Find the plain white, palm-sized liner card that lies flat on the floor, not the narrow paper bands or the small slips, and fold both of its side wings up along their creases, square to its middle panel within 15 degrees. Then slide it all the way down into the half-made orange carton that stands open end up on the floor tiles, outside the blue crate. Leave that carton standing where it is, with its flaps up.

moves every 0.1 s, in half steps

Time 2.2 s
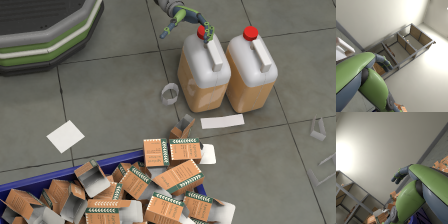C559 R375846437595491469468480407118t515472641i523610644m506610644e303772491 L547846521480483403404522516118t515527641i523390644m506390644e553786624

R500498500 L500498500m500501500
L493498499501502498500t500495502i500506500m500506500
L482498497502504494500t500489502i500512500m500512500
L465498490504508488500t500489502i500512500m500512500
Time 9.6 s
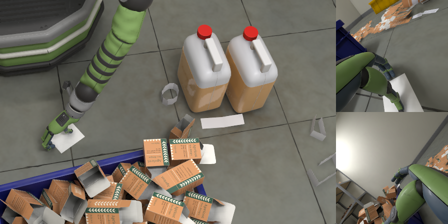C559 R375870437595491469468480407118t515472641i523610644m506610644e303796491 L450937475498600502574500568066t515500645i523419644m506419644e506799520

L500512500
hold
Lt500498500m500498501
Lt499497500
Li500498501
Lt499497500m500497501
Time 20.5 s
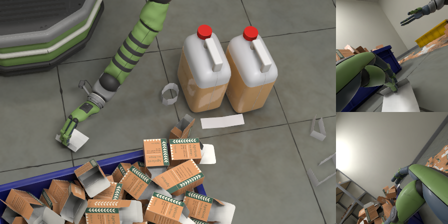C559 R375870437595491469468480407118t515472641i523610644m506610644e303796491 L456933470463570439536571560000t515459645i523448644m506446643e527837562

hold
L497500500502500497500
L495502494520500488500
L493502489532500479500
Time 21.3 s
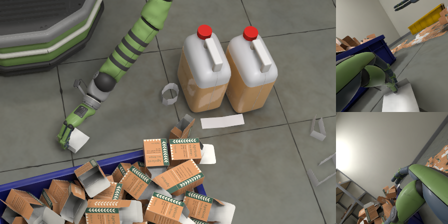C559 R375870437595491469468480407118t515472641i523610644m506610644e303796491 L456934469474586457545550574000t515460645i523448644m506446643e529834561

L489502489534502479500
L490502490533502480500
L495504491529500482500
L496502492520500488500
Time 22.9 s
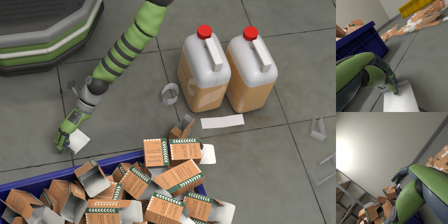C559 R375870437595491469468480407118t515472641i523610644m506610644e303796491 L456934469486597482551523583006t514464646i522445644m506442643e525814539

L512490497508502509500t500519501i501486500m500486500
L512492497509502507500t500522500i501483500m500483501
L514494495511504509500t500520499i500483500m500482500
L514494495511504509500t501519498i500483500m500482500
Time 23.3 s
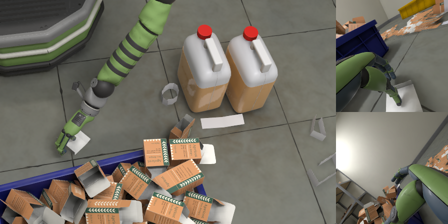C559 R375870437595491469468480407118t515472641i523610644m506610644e303796491 L457933468482597487551521583047t514487646i523426644m506424644e527815542

L515496497513504510500t501515498i500488500m500487500
L515498497513504510500i500495500m500495500
L514498495513504510500i500501500m500501500
L514500495513504510500i500501500m500503500
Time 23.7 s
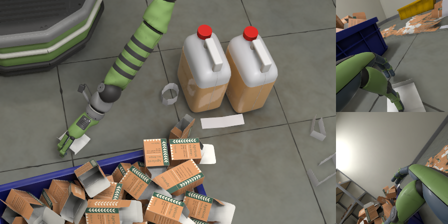C559 R375870437595491469468480407118t515472641i523610644m506610644e303796491 L460933468475597495553517583071t515501645i523417644m506413643e529819547

L515498494513504510500i500501500m500504500
L514500495513504510500
L515500494513504510500
L514500495513504510500
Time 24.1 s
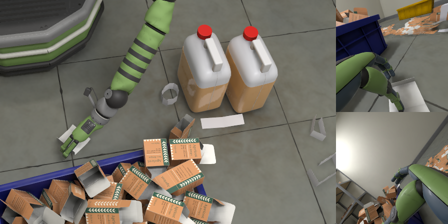C559 R375870437595491469468480407118t515472641i523610644m506610644e303796491 L462933468470595502553515583069t515501645i523417644m506416643e529824551

L512500497511506509500
L511500499509506507500
L511502499509504507500
L511502499509502507500
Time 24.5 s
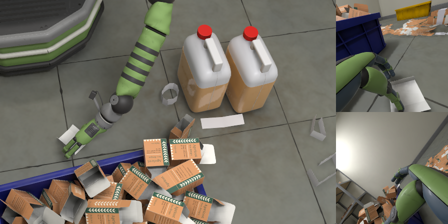C559 R375870437595491469468480407118t515472641i523610644m506610644e303796491 L463933468466594509556512582069t515501645i523417644m506416643e527828552

L508500499508502506500
L504500501
L503498500503502502500
hold
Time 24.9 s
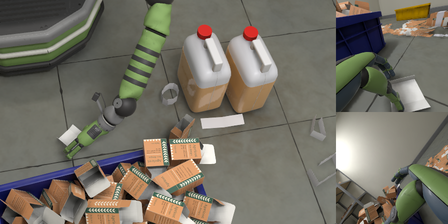C559 R375870437595491469468480407118t515472641i523610644m506610644e303796491 L465934468463592513556510582069t515501645i523417644m506416643e526829551

hold
hold
L503502500500504500500
L504504501500506500500
L506510502500508500500
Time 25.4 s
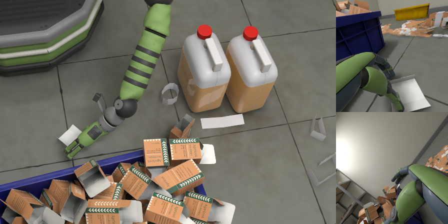C559 R375870437595491469468480407118t515472641i523610644m506610644e303796491 L465934468463592514557510581069t515501645i523417644m506416643e525830551

L503512502
L502514501
L500510500498502499500
hold
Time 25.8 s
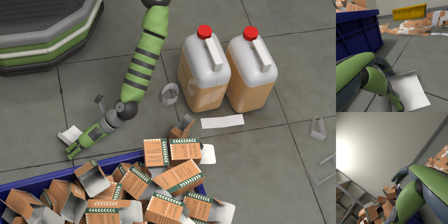C559 R375870437595491469468480407118t515472641i523610644m506610644e303796491 L465936468463592515559510580069t516501645i523417644m506416643e523832551

Lt499501500
L500502500500500500500
Lt498501500
hold
